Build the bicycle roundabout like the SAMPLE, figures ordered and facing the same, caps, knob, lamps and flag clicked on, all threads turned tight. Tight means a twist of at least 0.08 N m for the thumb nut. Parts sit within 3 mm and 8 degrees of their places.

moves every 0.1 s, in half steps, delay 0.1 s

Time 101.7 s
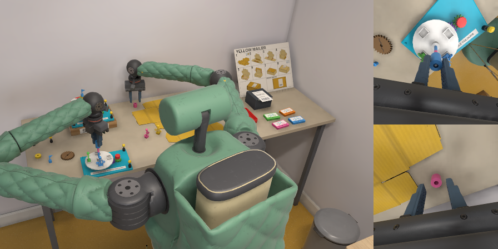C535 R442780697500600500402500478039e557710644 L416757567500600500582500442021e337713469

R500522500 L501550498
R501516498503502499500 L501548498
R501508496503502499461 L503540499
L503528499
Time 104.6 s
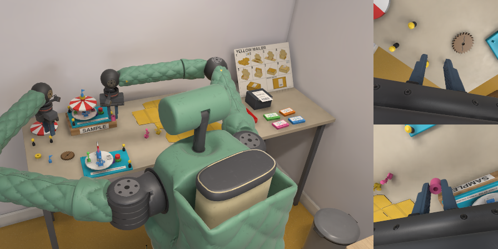C535 R424753613500600501402501479021e549693642 L353762590501600500582499442032e336714464

R479462385e437484485 L403528536e506516541
R479460381e434482481 L414530534e509518544
R481464388e435482480 L439534524e509520538
R483466393e434484477 L462538516e509522531
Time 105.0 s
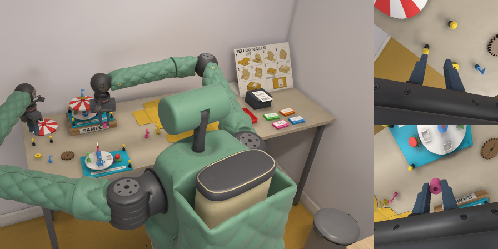C535 R419746588501600501402501479021e537687638 L332769597501600500582499442032e337716469

R483472404e438490478 L484532509
R487488422e447500482 L499518504
R493508446e458510486 L504506500
R497524469 L504500500
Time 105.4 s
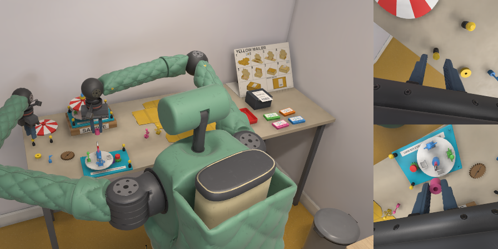C535 R415742569501600501402501479021e524682634 L328775598500600500582500442032e338719472

R501528487
R503520497
R503510499
hold
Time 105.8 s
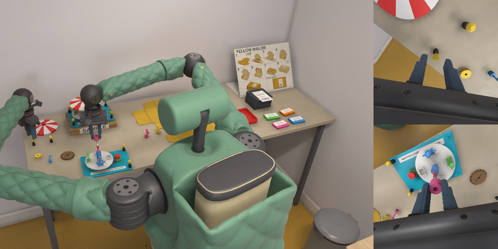C535 R415748567501600501402501479021e521685633 L329776599500600500582500442032e338719472

hold
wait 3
R504498501
R506498502
L504496500
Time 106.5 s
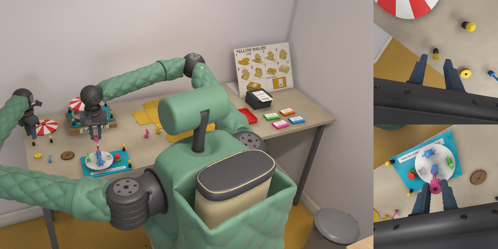C535 R415748567501600501402501479021e521685633 L329776599500600500582500442032e338719472

hold
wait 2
R503498499
R505500498
R505504498
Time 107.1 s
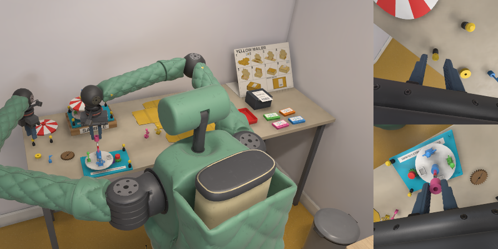C535 R415748567501600501402501479021e522685633 L329776599500600500582500442032e338719472

R504506500
R503508499
R503508499
R503508499
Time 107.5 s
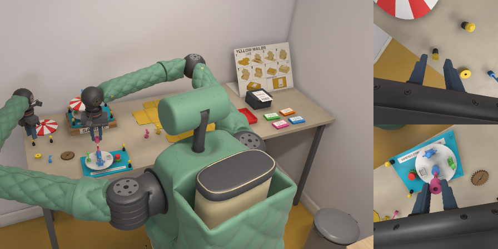C535 R416750567501600501402501479021e522686633 L329776599500600500582500442032e338719472

R503508499
R504510500
R504510500
R503510499
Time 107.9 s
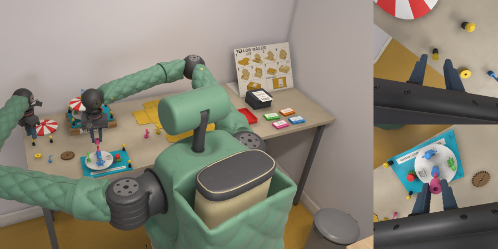C535 R416752567501600501402501479021e522688634 L329776599500600500582500442032e338719472

R503508499
R503508499
R503508499
R503508499
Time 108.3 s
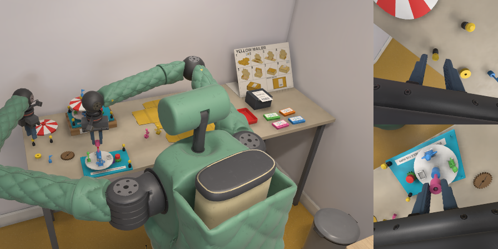C535 R416755567501600501402501479021e521689634 L329776599500600500582500442032e338719472

R503506499
hold
hold
hold
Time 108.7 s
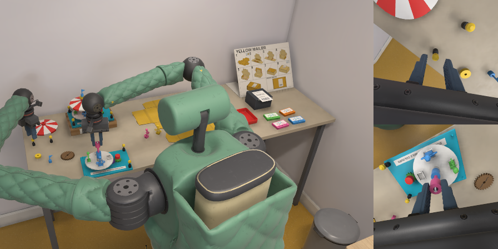C535 R416757567501600501402501479021e521690634 L329776599500600500582500442032e338719472

R503506499 L503504499
R503518499 L501516498
R502528501 L501528498
R502530501 L503536499
R503524499 L502532501
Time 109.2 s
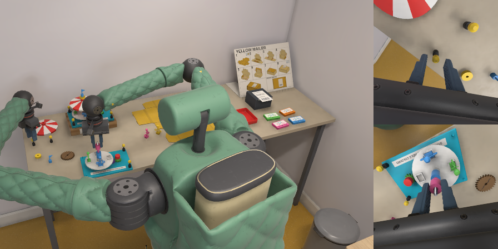C535 R416761567501600501402501479021e521692634 L329779598500600500582500442032e338721472

R503512499499500502511 L502522501
R503504499 L503512499
L503508497502500501468
hold
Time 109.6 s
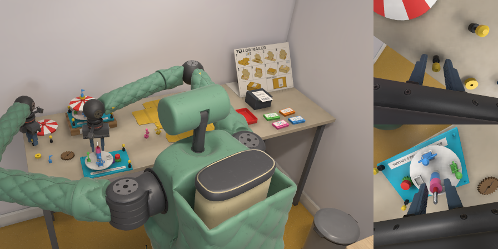C535 R415765567500600500402500479032e521695634 L329786599500600500582500442032e338724472

R503496499 L503498499500500500500
hold
hold
R503484499e496496499
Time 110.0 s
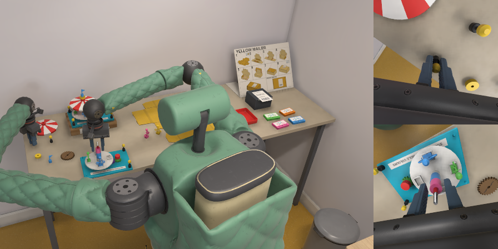C535 R416765567500600500402500479032e521695634 L329786598500600500582500442013e338724471

R503468499e495486496
R503446499
R504432500 L503494499
R510434508 L503484499
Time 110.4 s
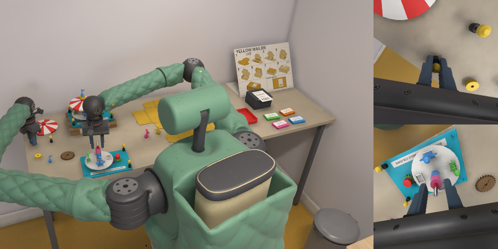C535 R416760567500600500402500479032e521691634 L329786598500600500582500442013e338724471

R519448518 L505470498
R539472538 L516450491e500484506
R558494556 L531438482e498480495
R574508575 L557440464e494484481
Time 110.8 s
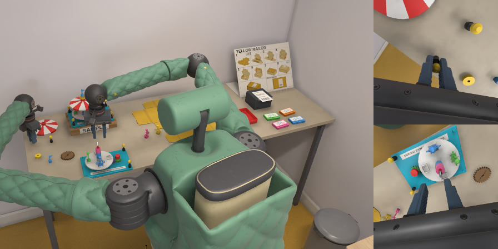C535 R419748571500600500402500479032e528686636 L330781598500600500582500442013e338721471

R581516584 L577456448e493494463
R584524588 L593476437e493502457
R584524588 L598486433e494504459
R582522587 L601494431e495504462
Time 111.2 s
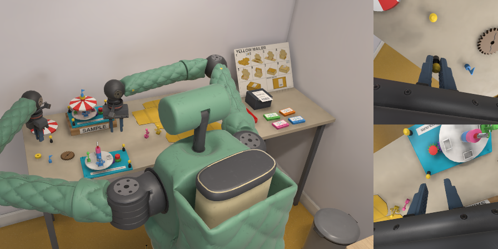C535 R436752589499600500402500479032e551690642 L345771587499600501582501442013e336718460

R584522588 L604498428e496506464
R584520588 L604496428e498506467
R586522588 L606498429e499510474
R582520587 L603496432e498506476
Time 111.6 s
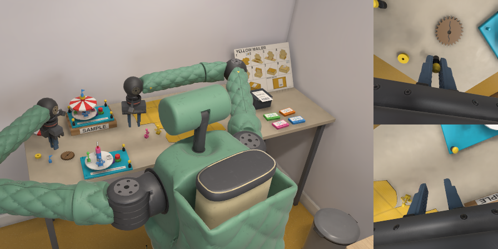C535 R454757608500600500402500479032e576695644 L367771572499600501582501442013e335718450

R581524586 L603498432e499504480
R576524580 L603498432e500504489
R568526569e566524489 L600498433
R548532548e543524493 L587504441
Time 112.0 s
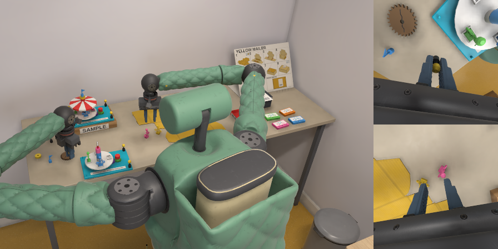C535 R472763627499600500402499479032e597699641 L389770558500600501582501442013e334718444

R530534533e519516496 L572510450
R514532514 L549528467
R503520503500500500500 L527534480
R501508498 L512530492
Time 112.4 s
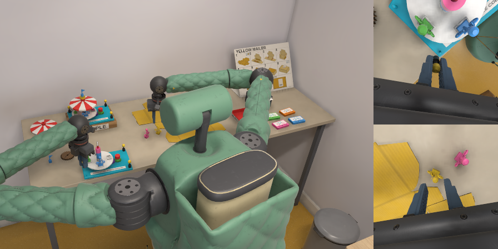C535 R479770635500600500402500479032e605703640 L404773547500600500582500442013e334719442

L503522497
L503510499
L503502499
hold
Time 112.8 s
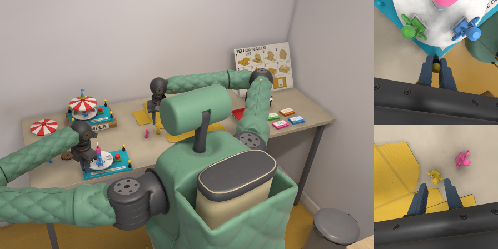C535 R479772635500600500402500479032e605703640 L405779546500600500582500442013e335722442

hold
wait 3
R499498497 L499498497
hold
hold
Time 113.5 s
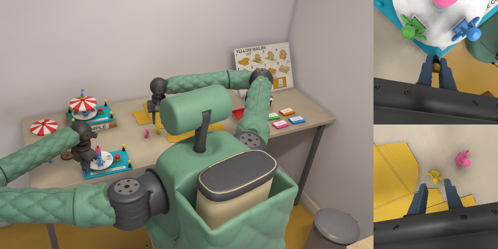C535 R479772635500600500402500479032e605703640 L405779546500600500582500442013e335722442

hold
L503498499
L504502500
L505506498
L503508499
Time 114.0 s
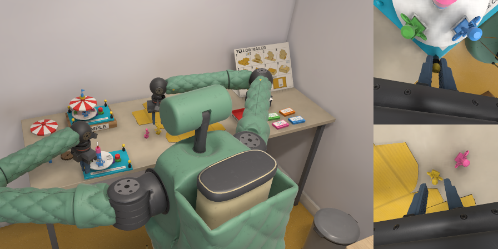C535 R479772634500600500402500479032e605703640 L406779546500600500582500442013e335722442

L501508498
L501508498
L501510498
L501516498
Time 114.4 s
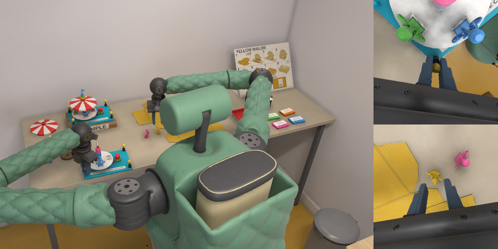C535 R479772634500600500402500479032e605703640 L406781546500600500582500442013e335723442

L501520498
L500498500
L501498498
hold
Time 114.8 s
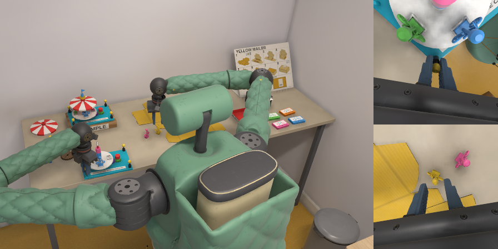C535 R479772634500600500402500479032e604703640 L406781547500600500582500442013e335723442

hold
hold
hold
L503494499
